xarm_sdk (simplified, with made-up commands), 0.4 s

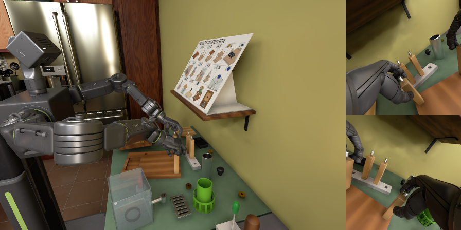R 577 -197 119, 21 14 -97, 95 -25 17, 36, tips 13 15 104, 20 64 106, 6 63 106, -9 35 52, -18 33 47. L 619 -41 120, 12 -23 -97, -97 20 -16, 36, tips 14 -15 104, 19 -64 106, 6 -63 105, -9 -34 52, -18 -33 46. Base. Camera 389 -807 549, 26 90 -36, 96 -29 -2
right.set_servo_cartesian([577.4, -197.1, 119.0, 170.2, -10.9, 77.3])
right.set_gripper_position(384)
right.move_thumb(13.3, 14.6, 104.2)
right.move_index(19.8, 63.7, 105.8)
right.move_middle(5.6, 63.5, 105.5)
right.move_ring(-8.6, 34.6, 51.7)
right.move_little(-18.1, 33.1, 46.5)
left.set_servo_cartesian([619.2, -40.6, 119.6, -170.4, -11.3, -103.8])
left.set_gripper_position(382)
left.move_thumb(13.6, -14.7, 104.0)
left.move_index(19.5, -63.7, 105.6)
left.move_middle(5.8, -63.3, 105.3)
left.move_ring(-8.6, -34.5, 51.6)
left.move_little(-18.3, -33.4, 46.5)
base.move(0.0, 0.0, 0.0)

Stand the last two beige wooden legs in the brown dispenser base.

right.set_servo_cartesian([579.5, -199.1, 144.2, 170.2, -10.4, 77.8])
right.set_gripper_position(422)
right.move_thumb(12.3, 12.5, 104.2)
right.move_index(19.8, 65.6, 104.8)
right.move_middle(5.6, 65.5, 104.5)
right.move_ring(-8.6, 34.5, 53.6)
right.move_little(-18.1, 33.4, 47.7)
left.set_servo_cartesian([622.8, -41.0, 147.4, -170.6, -10.8, -103.0])
left.set_gripper_position(421)
left.move_thumb(12.6, -12.6, 105.0)
left.move_index(19.5, -65.8, 105.6)
left.move_middle(5.8, -65.4, 105.3)
left.move_ring(-8.6, -34.4, 54.1)
left.move_little(-17.4, -32.1, 48.1)
